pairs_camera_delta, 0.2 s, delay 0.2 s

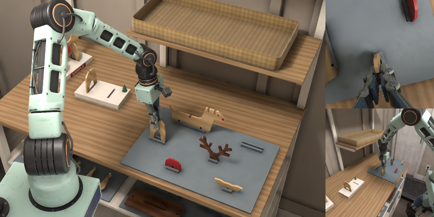R -21 52 1703, 15 79 60, -45 59 -67, 5. Base. Camera 2085, 0 -75 -67

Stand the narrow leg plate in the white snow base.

position x=+0 y=-13 z=-12 grip=-5
